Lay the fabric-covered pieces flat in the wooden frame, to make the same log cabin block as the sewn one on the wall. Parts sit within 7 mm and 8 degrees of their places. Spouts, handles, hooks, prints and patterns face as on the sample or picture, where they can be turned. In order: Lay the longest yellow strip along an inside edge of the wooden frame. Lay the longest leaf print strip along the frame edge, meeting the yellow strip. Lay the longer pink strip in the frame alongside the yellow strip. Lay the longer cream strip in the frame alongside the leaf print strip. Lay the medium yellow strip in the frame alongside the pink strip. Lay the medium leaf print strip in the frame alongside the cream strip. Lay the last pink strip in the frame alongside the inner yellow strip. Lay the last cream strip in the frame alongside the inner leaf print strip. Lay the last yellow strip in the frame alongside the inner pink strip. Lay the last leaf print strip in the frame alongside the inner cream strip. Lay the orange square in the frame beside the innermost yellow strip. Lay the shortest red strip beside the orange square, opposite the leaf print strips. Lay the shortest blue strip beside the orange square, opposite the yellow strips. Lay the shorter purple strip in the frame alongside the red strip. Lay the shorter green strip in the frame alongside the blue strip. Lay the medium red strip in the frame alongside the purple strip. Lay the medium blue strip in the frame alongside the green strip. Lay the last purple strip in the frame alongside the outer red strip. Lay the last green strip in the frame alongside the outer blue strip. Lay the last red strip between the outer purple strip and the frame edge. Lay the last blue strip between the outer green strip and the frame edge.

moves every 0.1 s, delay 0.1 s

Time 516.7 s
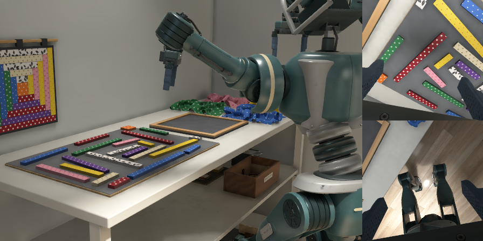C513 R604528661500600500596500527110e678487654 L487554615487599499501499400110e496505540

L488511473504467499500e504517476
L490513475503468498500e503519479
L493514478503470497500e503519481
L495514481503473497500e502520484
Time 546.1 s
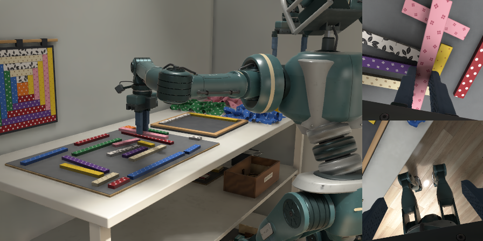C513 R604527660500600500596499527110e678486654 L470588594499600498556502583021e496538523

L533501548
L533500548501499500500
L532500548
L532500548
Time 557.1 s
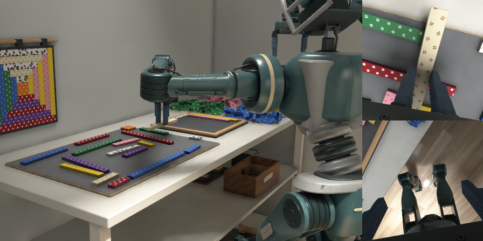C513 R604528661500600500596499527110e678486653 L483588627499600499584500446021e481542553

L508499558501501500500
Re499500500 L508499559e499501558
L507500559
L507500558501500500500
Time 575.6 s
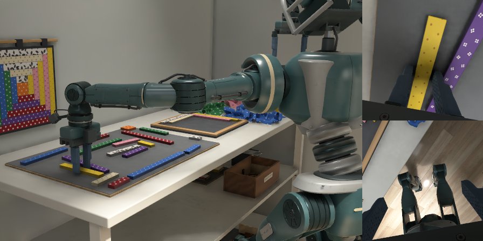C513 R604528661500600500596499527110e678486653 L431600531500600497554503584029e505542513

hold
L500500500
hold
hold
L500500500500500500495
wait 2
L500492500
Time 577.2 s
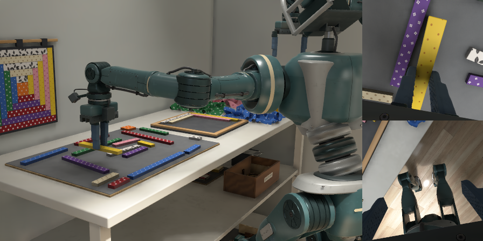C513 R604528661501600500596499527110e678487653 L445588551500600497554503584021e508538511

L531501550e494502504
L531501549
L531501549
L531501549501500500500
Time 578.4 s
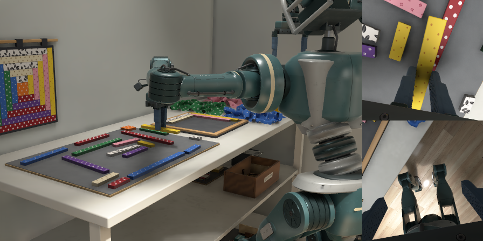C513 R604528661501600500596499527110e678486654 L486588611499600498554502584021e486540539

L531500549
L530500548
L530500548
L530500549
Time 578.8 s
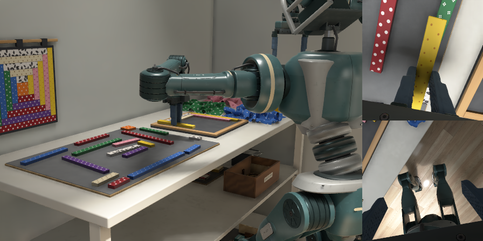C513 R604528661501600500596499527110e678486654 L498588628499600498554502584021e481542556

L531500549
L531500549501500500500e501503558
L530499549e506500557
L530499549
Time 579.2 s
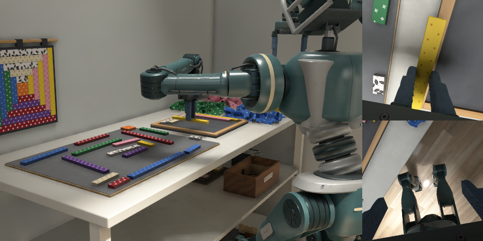C513 R604528661501600500596499527110e678487653 L513588650499600499554502584021e481544587

L531500549
L531500549
L530500549
L530500548
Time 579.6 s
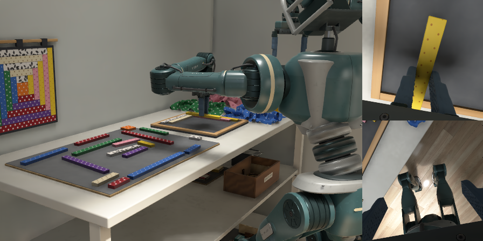C513 R604527661501600500596499527110e678486653 L526588670499600498554502584021e490545610

L528500546
L523500537
L516500527
L508500515
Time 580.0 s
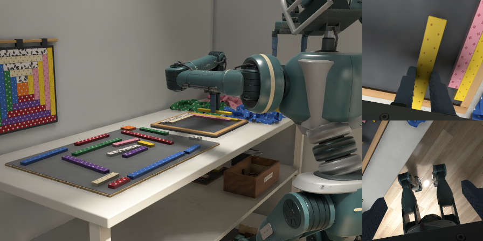C513 R604528661500600500596499527110e678486653 L537588686499600499554502584021e499544622

L503500505501500500500
L500500500
hold
hold
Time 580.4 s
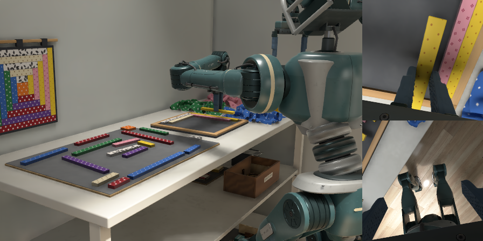C513 R604528660501600500596499527110e678486653 L539588689499600500554501584021e502544625

hold
L497502503
L493505508
L488510514
L485513519
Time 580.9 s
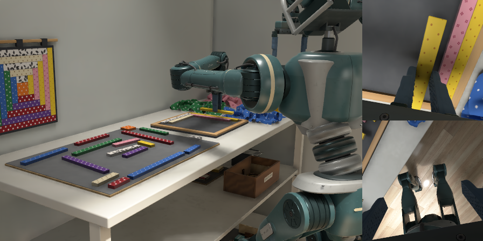C513 R604528660500600500596499527110e678487653 L538589691499600499554501584021e502544626

L483514522500499500500
L484514521499500500500
L488512515
L493510509500500500500
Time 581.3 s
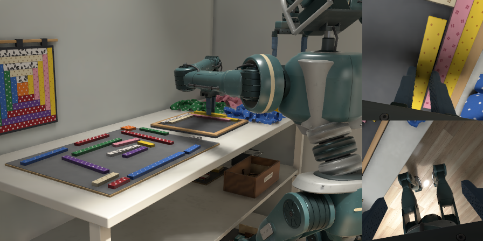C513 R604528661500600500596499527110e678486653 L532595699499600498553502584021e506546629

L497507504
L499506501
L499504502
L498503504
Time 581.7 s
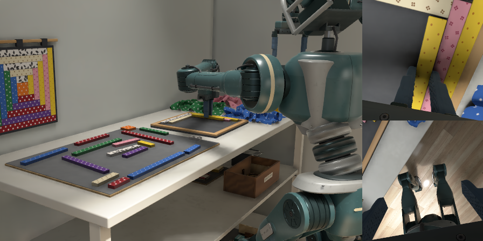C513 R604528661500600500596499527110e678486653 L530598702499600498554502584021e508548631

L498502504
L499501503
hold
L500501502500500500510
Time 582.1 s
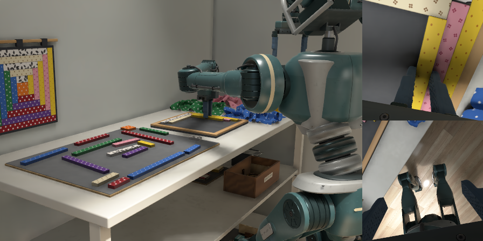C513 R604527660500600500596499527110e678486653 L530599703499600498554502584021e509548631

L500501501500500500505
hold
hold
hold
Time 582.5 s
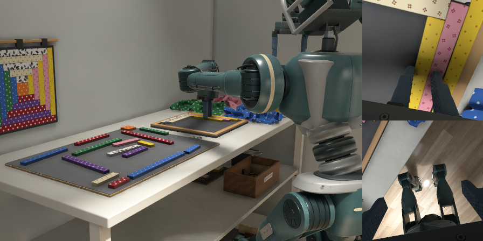C513 R604528661500600500596499527110e678487653 L530599703499600498553502584025e509547632

hold
L501494499
L506487498
L521485493
L538489486
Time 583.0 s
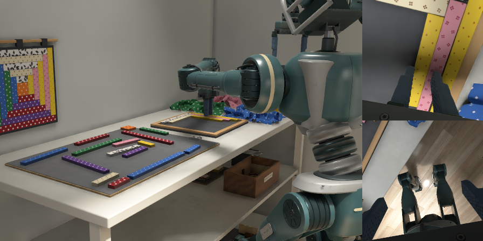C513 R604528661500600500596499527110e678487653 L531595702499600498553502585026e509546632

L549495482
L553498480
L552501481
L547503483
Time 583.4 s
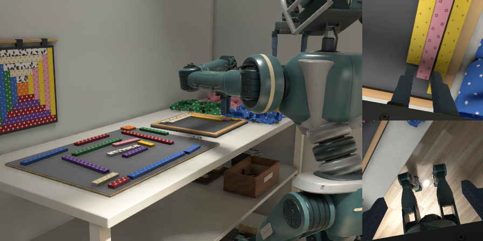C513 R604528661500600500596499527110e678487653 L551594694499600499553502584026e510546632

L533507488
L517510493
L506508498
hold
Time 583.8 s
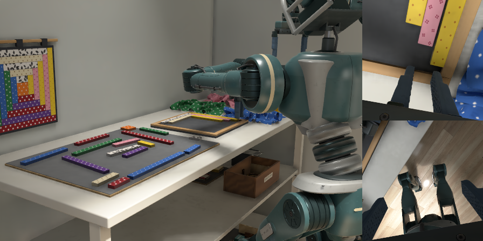C513 R604528661500600500596499527110e678487653 L563597690499600498553502584026e513549634

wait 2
L500502501
L500504502500501500500
L500506501
L500506501
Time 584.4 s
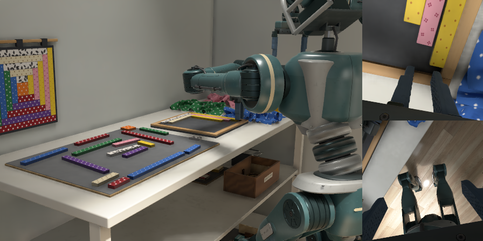C513 R604528660500600500596499527110e678486653 L563598690499600498554502584026e513549635

L500504500
L499502501
L498501501
L496501502
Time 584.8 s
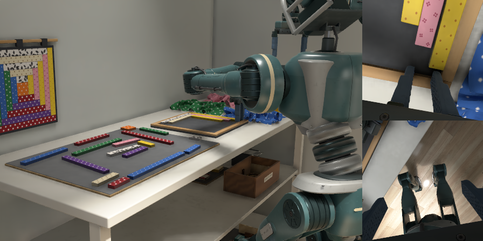C513 R604528661500600500596499527110e678486653 L563599690499600498554502584026e514550635

L496500502
L496501502
L497501502
L497501502
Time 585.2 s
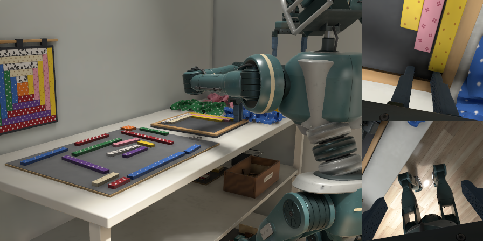C513 R604528661500600500596499527110e678487653 L561600691499600498554502584026e513550634

hold
hold
L501499499
L502498499
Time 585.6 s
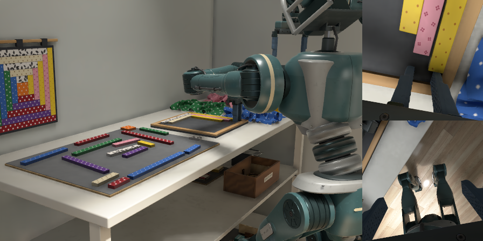C513 R604528661500600500596499527110e678487653 L561600692499600498554502584026e513550634

hold
hold
hold
L500492500500500500504
L499483498500499500500
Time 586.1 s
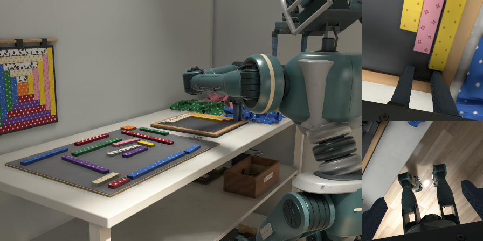C513 R604528661500600500596499527110e678487653 L561599691499600498554502584026e513550634

L492474491500496500500
L483472481500492500500e481485486
L473479470500488500500
L466489461500486500500
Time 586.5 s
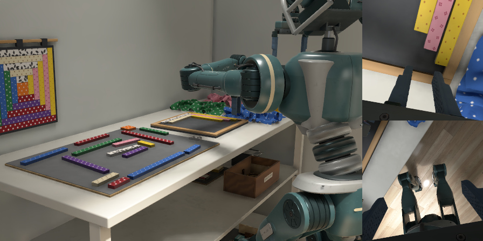C513 R604528661500600500596499527110e678487653 L558590688499600499549502587030e509545632

L463496457500485500500
L462499457500485500500
L462501457499485500500
L462501457499485500500
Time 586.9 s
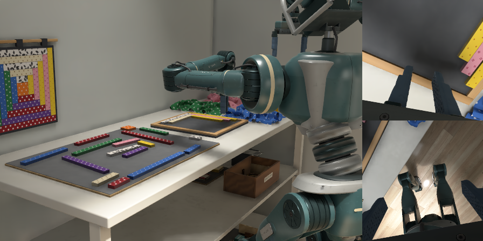C513 R604528660500600500596500527110e678487653 L543587672499600499530501595030e494545616

L462501456499485500500
L463500457499485501500
L463500457499485501500
L463500457500485500500
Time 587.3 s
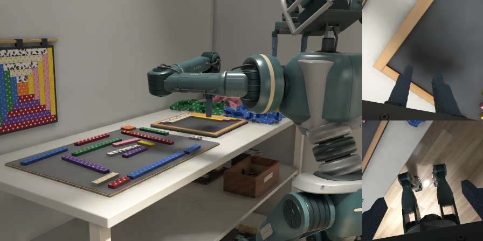C513 R604528661500600500596500527110e678487653 L526587654499600499509501600030e483545594

L462500457500485500500
L462500457500485500500
L463500458499485500500
L463500458499485500500
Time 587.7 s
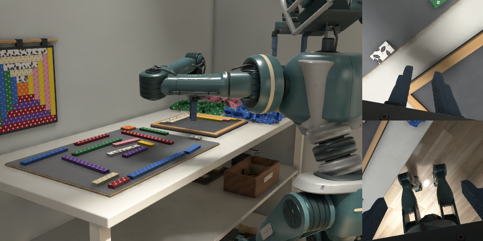C513 R604528661500600500596500527110e678487653 L508587635500600499484501599030e480543563

L462500458499485501500
L462500458500485501500
L463500458500485500500
L462500457500485500500e520497456
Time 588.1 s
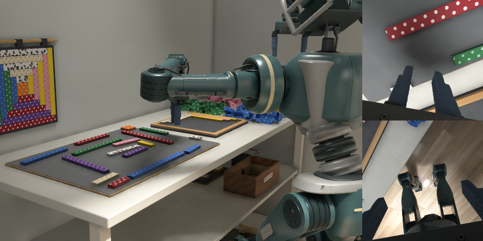C513 R604528661500600500596500527110e678487653 L493587620499600499466501594030e483541546

L462500457500485500500
L462500458500485501500
L462500458499485501500
L463500458499486500500e517497478
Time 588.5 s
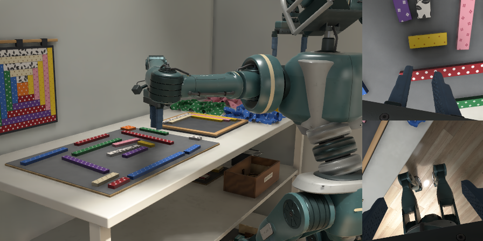C513 R604527660500600500596499527110e678487653 L477587603500600499446501584030e491539529

L463500458500486500500e515500482
L465499461500486501500e513500485
L472499468500488501500e509500490
L479500476499491501500
